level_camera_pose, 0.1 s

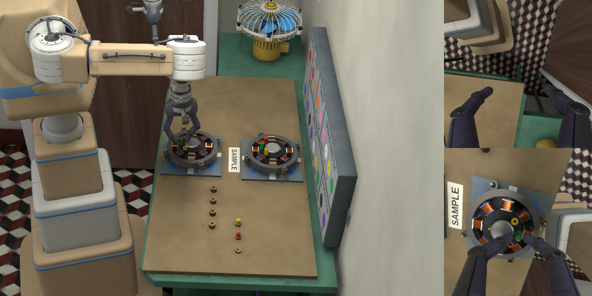R -86 1142 1333, 0 100 0, -98 0 -18, 15, tips 0 -16 146, 0 16 146. L -195 1063 1734, 0 100 0, -15 0 99, 89, tips 0 53 146, 0 -52 147. Base. Camera 2049, 2 66 75, 100 -3 0
R479785583500600500402500482015t500500500i500500500 L451766683500600500485500599089t500500500i500500500 B500500500

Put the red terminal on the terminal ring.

R479785583500600500402500482021t500496500i500503500 Lt500501500
